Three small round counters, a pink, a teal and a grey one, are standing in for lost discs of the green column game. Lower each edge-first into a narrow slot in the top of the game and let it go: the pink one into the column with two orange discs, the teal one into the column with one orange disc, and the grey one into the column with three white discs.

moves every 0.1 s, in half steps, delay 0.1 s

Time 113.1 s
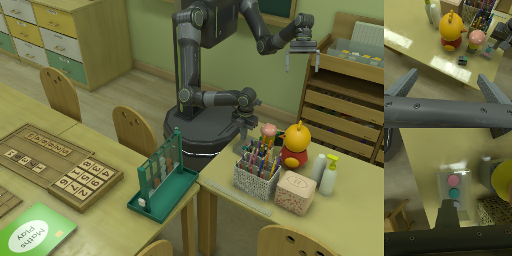C536 R553743565500600500575500434000e494708603 L617679599493581441404510524110e593682679

hold
hold
R501510502
R501524502
R501530502
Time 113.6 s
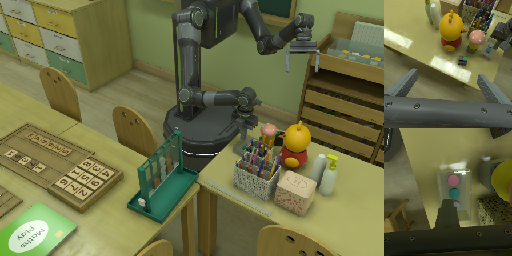C536 R553744565500600500575500434000e494708603 L617679599493581441404510524110e593682679

R501528502
R501522502
R499518503
R495512504
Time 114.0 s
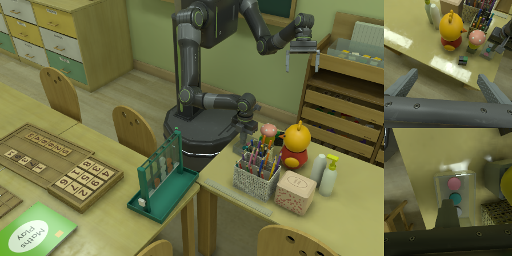C536 R554750565500600500575500434000e495710606 L617679599493581441404510524110e593682679

R494506507
R491502510
R489500511
R487498512
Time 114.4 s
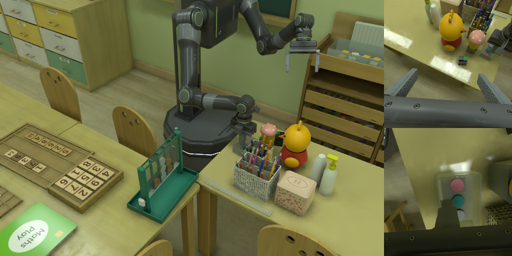C536 R552753566500600500575500434000e493711607 L617679599493581441404510524110e593682679

R486498512
R486498512
R491498510
R502498506
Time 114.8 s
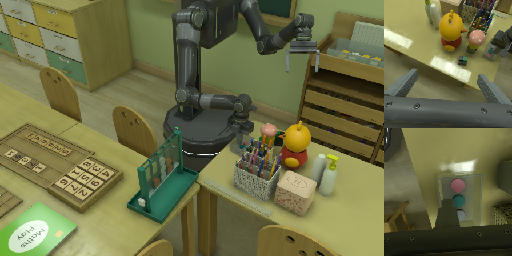C536 R549753568500600500575500434000e490712609 L617679599493581441404510524110e593682679

R514498503
R522498502
R524496501500498500525
R520496501
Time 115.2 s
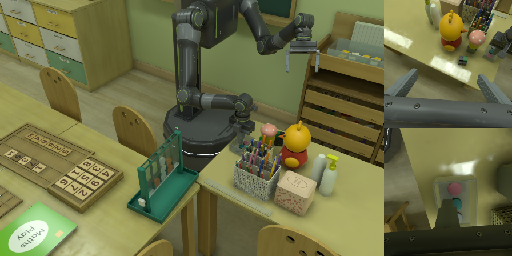C536 R552753569500600500575500434000e492712609 L617679599493581441404510524110e593682679

R513498501
R507498501
hold
hold
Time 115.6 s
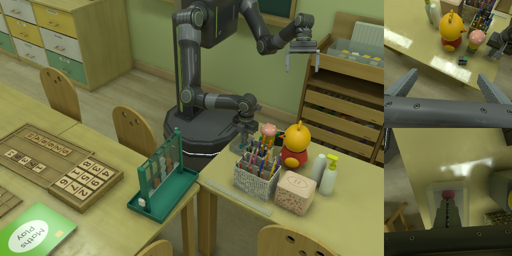C536 R555753569500600500576500435009e496712609 L617679599493581441404510524110e593682679

hold
hold
hold
R500502500500502500500
R501508497
